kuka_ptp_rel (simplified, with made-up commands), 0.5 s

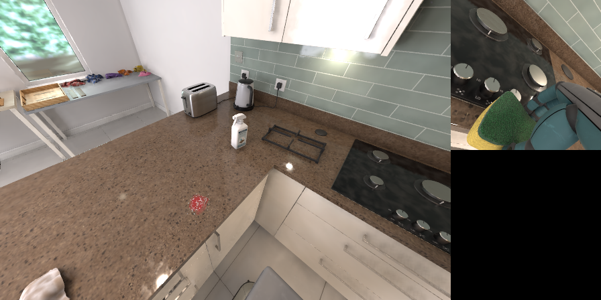R joints 47 39 22 69 -13 37 -2, 572 -306 108, 1 0 -100, 91 -42 0, 34, tips 12 11 105, 18 57 106, 3 57 106. Torso joints 552. Base. Head 44 43. Camera 0 215 619, 53 51 -68, 70 -72 0

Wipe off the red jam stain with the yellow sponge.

PTP_REL {A1 7.87, A2 -11.33, A3 14.44, A4 21.08, A5 9.27, A6 -5.75, A7 -16.18}
GRIP(18.8)
